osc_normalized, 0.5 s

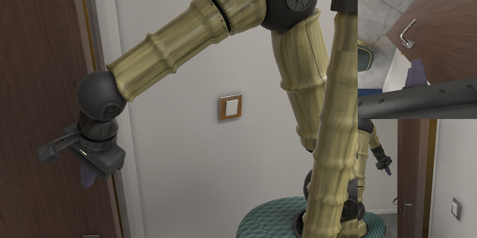R 226 465 1288, 39 23 -89, 67 59 44, 0. Camera -311 433 1635, 87 -27 -41, -32 -95 -5

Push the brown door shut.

[0.287, 0.159, -0.087, -0.271, -0.343, 0.023, 1.00]
